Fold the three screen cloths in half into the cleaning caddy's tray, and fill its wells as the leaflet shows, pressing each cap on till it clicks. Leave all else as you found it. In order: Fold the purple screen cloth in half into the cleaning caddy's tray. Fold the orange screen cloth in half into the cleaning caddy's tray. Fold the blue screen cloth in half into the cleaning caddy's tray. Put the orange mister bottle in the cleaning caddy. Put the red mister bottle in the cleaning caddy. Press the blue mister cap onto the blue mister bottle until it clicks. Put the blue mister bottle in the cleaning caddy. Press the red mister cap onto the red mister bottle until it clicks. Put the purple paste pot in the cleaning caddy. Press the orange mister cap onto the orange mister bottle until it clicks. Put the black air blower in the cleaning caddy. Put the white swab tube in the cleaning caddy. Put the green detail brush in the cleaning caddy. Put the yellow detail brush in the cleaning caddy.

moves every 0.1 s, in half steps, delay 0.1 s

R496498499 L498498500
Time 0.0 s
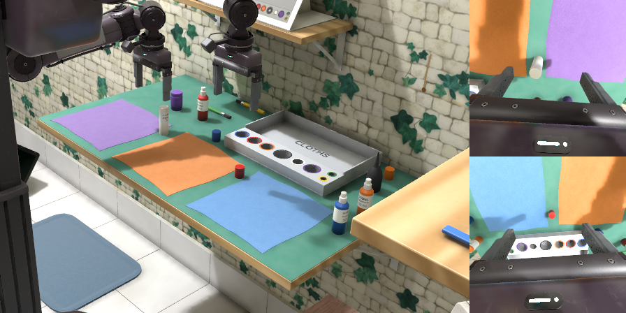C529 R508659605500600500430500571110e520562538 L452684671500600500430500571110e376647626

B502504500
B506515500
L495500503 B510530500
R494498511 B515542500
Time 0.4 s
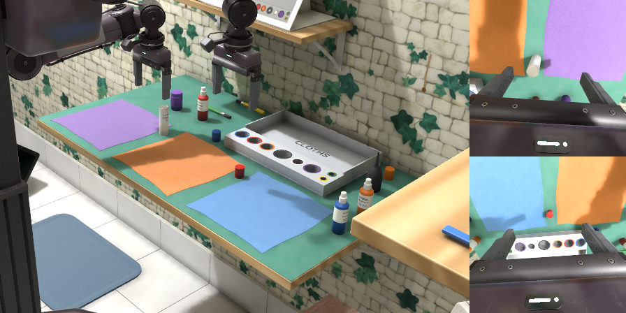C529 R507659608499600501430499571110e519562541 L451684674499600501430499571110e375647629

B518549501
B519553501
B518550500
B516542500
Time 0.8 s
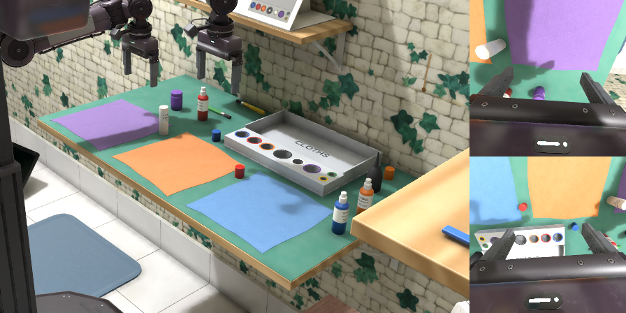C529 R497659629500600500429500571110e510562562 L441684695500600500429500571110e366647649

B512531500
B506518500
hold
hold
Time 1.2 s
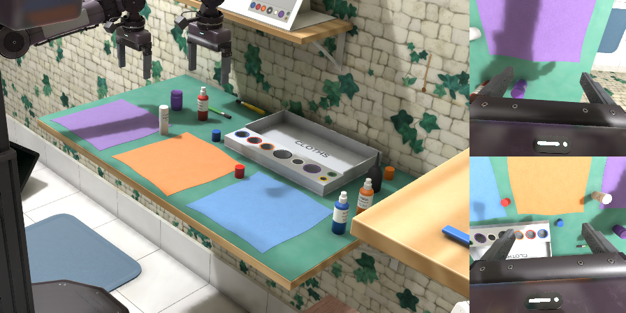C529 R491659643500600499430500571110e503562575 L434684709500600500430500571110e359647663

hold
hold
hold
hold
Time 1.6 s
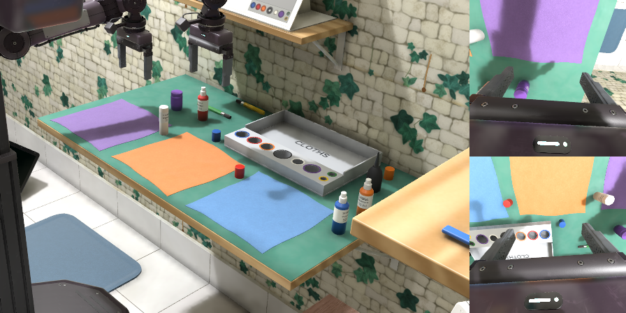C529 R492659641500600500430500571110e503562574 L435684707500600500430500571110e359647663

hold
hold
hold
hold
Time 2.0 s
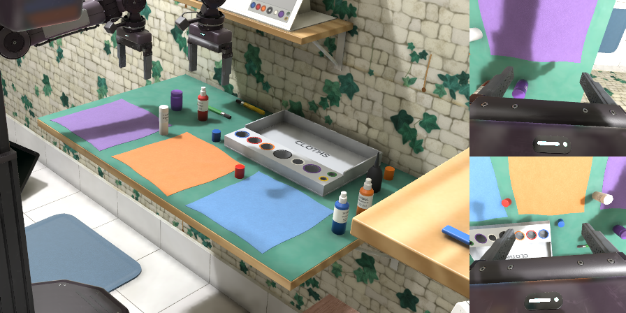C529 R491659642500600500430500571110e503562575 L435684708500600500429500571110e359647663

L500498500500500498500
L504494499501498494500
L509488496501496488500e492500498
R496498501 L514482493501496484500e487502495
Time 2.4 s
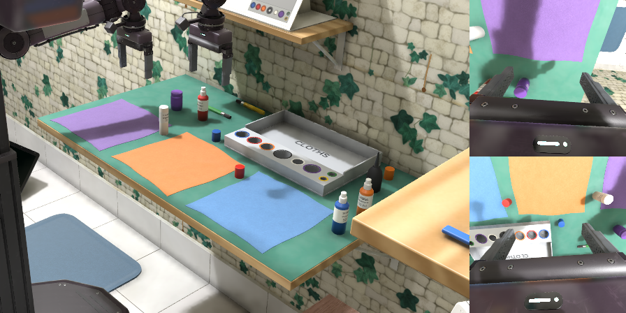C529 R491659642500600500430500571110e503562575 L436683707503600500429502570110e359647662

L517476489502496480500e483502494
L517472489505498477500e477502491
L510472490507504477500e473500490
L502480490508516481500e470500489
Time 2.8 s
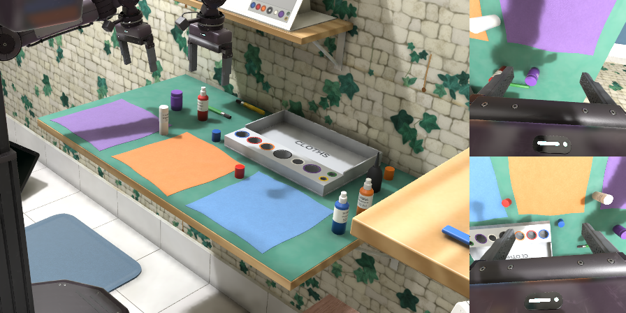C529 R491659642500600500430500571110e503562575 L440678705518598503429511569110e354647661

L489492494511526488500e469500491
L476506497513536497500e469500493
L466520497511544505500e472498496
L460528497510548508500e474498498
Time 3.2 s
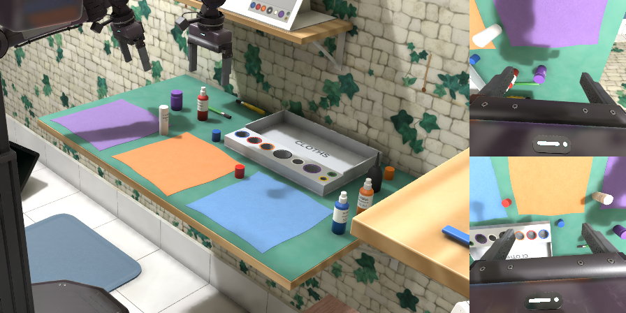C529 R491659642500600500430500571110e503562575 L437677704526596506447509584110e347647658

L456532497512552513500e476498499
L454534496511556515500e475498501
L451534498509558514500e477498503
L451532498507556514500e479496502
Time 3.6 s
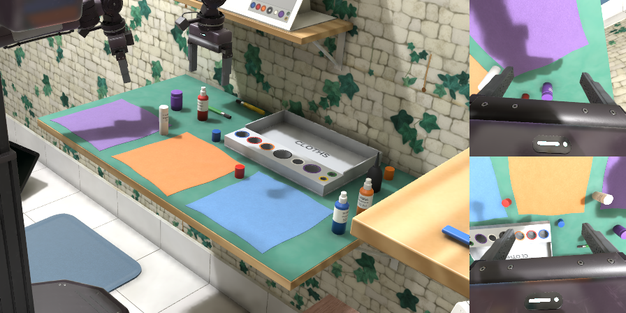C529 R491659642500600500430500571110e503562575 L428685703519598504485498599110e340646658

L452530496505554513500e479496502
L452528496503554513500e479496502
L454526496504552511500e479496502
L458524497504548511500e481496504
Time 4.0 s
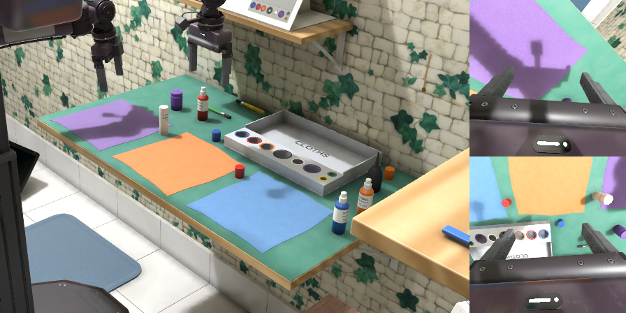C529 R491659642500600500430500571110e503562575 L419691703511599502522495597110e335645657

L460522495502546511500e483496504
L462518496500540508500e485496503
L468514495501534506500e487498501
L474512496499530506500e491498502
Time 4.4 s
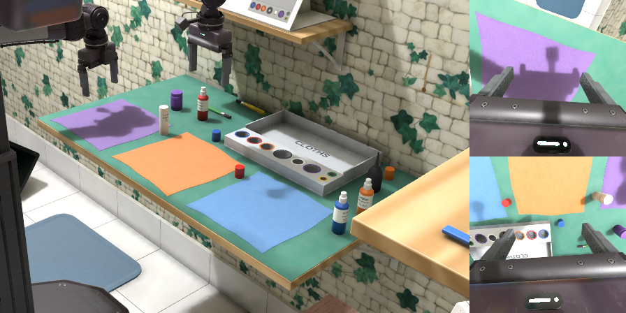C529 R491659642500600500430500571110e503562575 L410696702504600501557497582110e330644657

L478510497499524506500
L482506498499518504500
L488504499500512502500
L494502499
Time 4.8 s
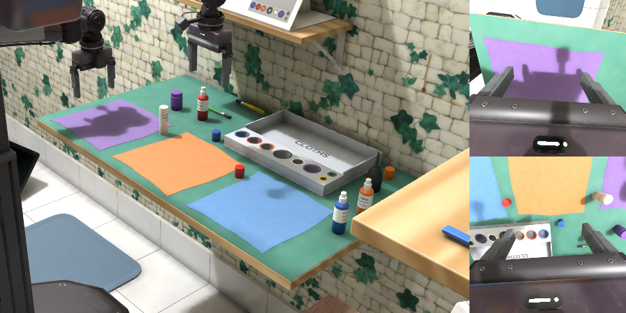C529 R491659642500600500430500571110e503562575 L406698702500600500570500571110e328644657

L496500499
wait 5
L496498499
hold
hold
hold
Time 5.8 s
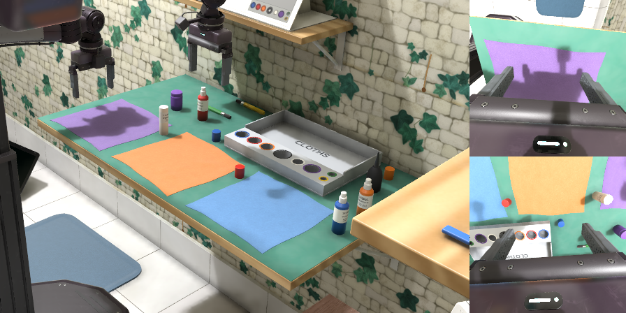C529 R491659642500600500430500571110e503562575 L405698701500600500571500570110e328643657

R491502502500494500500
R482506506500488500494 L498500500500500500496
R473510511500480500500
R466512515500472500489 L498500500500500500493
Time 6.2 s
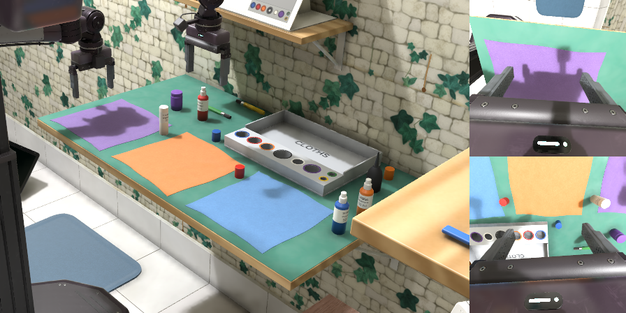C529 R489660643500600500425500566110e503562576 L405698701500600500571500570110e328643657

R460514516500468500500
R457516517500468500495 L496502499500500500490
R457516517500468500500
R459516518500466500496 L498500500500500500496
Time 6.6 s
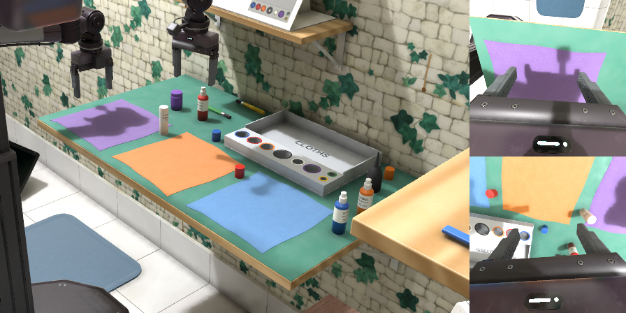C529 R481664647499600500411500546094e504563584 L405699701500600500571500570100e328643657

R459516518502466498500e496500546
R459518518502468500495 L498500500500500500497
R459516518500468500500
R459516518500468500495 L498500500500500498497
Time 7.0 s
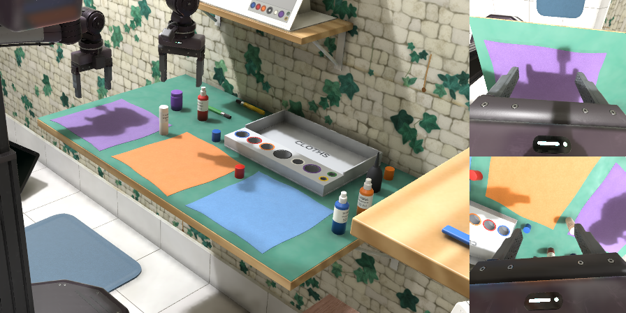C529 R472668651500600500403500522085e504564593 L405699701500600500571501570093e328644657

R459516518500468500500
R460516516500468500495 L498500498500500500497
R459516518500466500500
R459516518502466500496 L498502500500500500497
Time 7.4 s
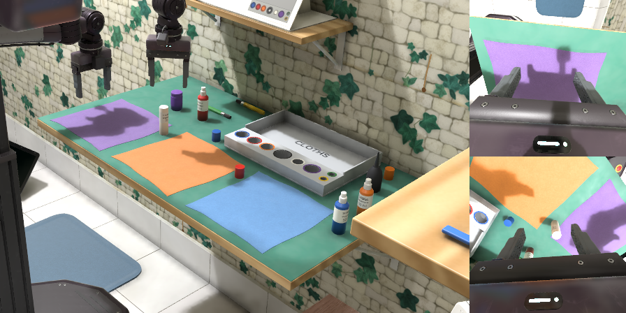C529 R464672655500600499400500497075e502566603 L405699701500600500571500570087e328643656

R459516518502468500500
R460516516500468500495e484506546 L498500500500500500497
R460516516500468500500e479504551
R460516516500468500495 L498500500500500500494
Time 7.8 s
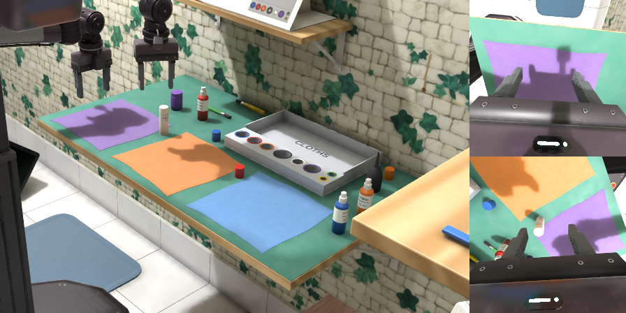C529 R455676660500600500404500472066e499568613 L405699702500600500571500570081e328644656

R460518516500466500500 L498500498
R459518518500466500495 L498502498500500500488
R459522518502468500500 L498506498
R462528516502468500496 L498510498500500500490
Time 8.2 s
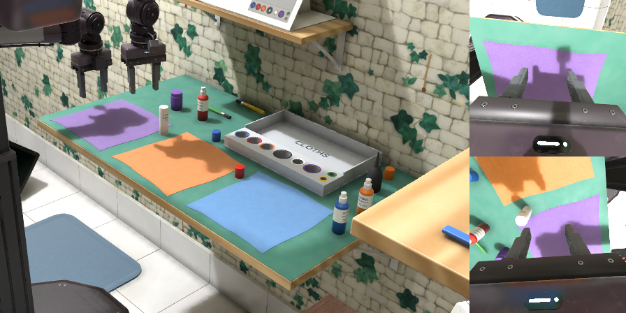C529 R446680664500600500414500448056e494570623 L405700702500600500571500571063e328644656

R464544515500470498500 L498518498
R466562513500472500500e466538542 L500526498
R478576507500482500500e470542532 L500530500
R491582502 L500532500
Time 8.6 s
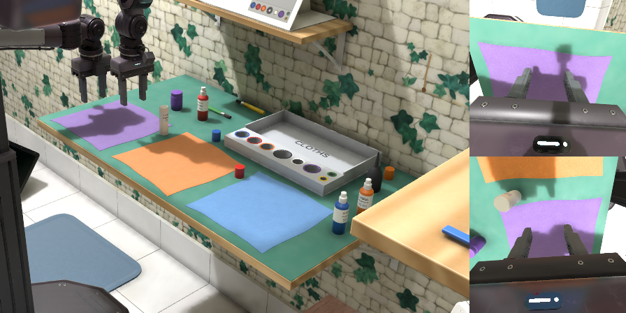C529 R439692667500600499428500431052e488577632 L405705702500600499571501570053e329643654

R498582500502498500500 L499532496
R500576498e492566490 L499528496
R499558496e495560485 L500520498
R500538498e497542487 L500512498
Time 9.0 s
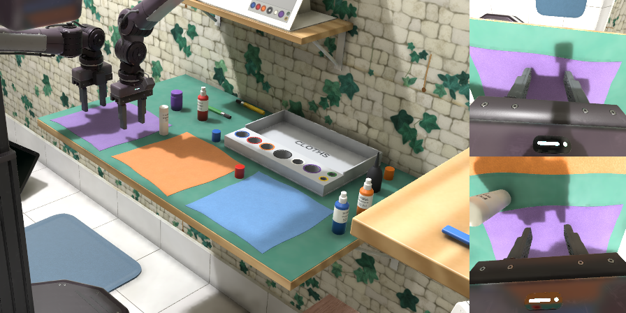C529 R438710668500600500429500429052e484590634 L405712702500600499571501570053e331644652

R500518498e498524491
Re501506496 L498502500
hold
hold
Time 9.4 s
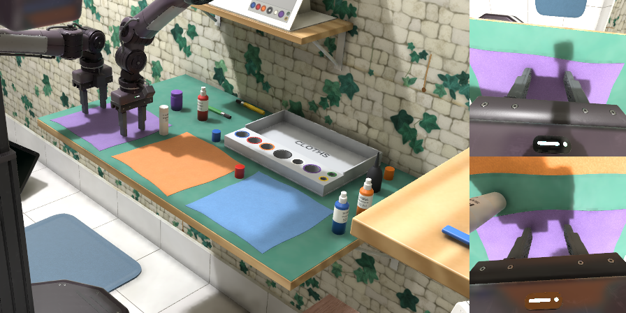C529 R438713667500600500429500429052e483596632 L405713702500600500571500570053e332644651

hold
hold
hold
R498498498 L501498496
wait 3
R500502498 L498502498
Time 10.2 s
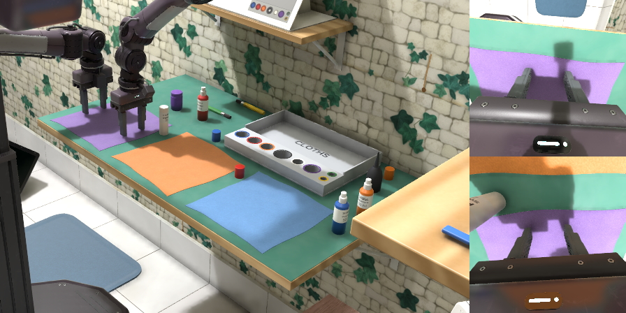C529 R438713667500600500429500429052e483595632 L405713701500600500571500571053e332644651

R500506500 L498506498
R500508500 L498508498
R500506500 L500506500
R500504498 L500504500502500500497
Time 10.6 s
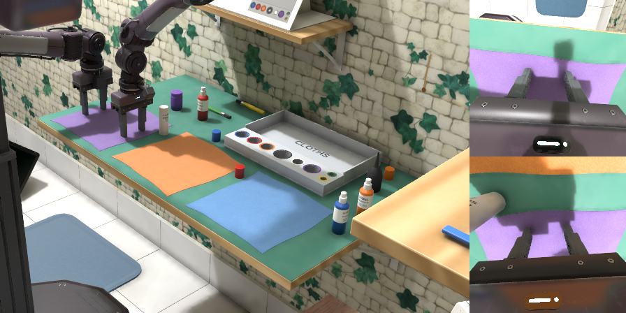C529 R438714668500600500429500429052e483596633 L405714701500600500571500570053e332644651

hold
hold
hold
hold
hold
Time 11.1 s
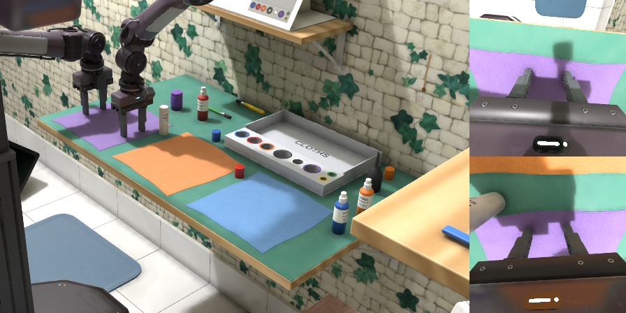C529 R438714668500600500429500429052e483596633 L405714701500600500571500571050e332644652

R500502498500500500491 L498504498500500500494
hold
hold
hold
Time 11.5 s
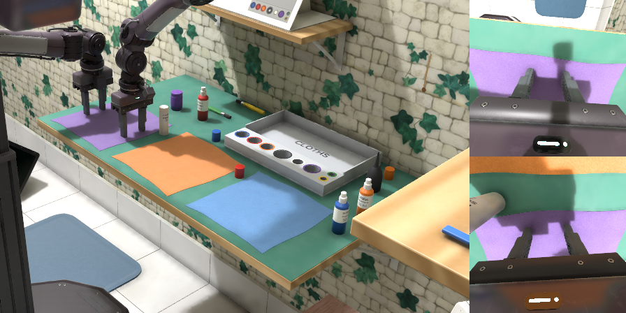C529 R438714668500600500429500429052e483596633 L405714701500600500571500571045e332644652

hold
hold
R498502498500500500494 L498504498498500500492
hold
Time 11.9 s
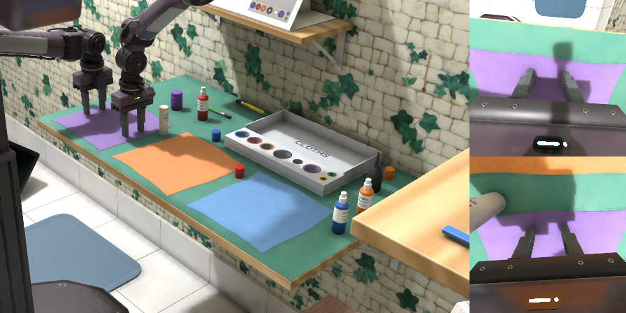C529 R438714668500600500429500429038e483596633 L405714701500600500571500571045e332644652

hold
hold
hold
hold
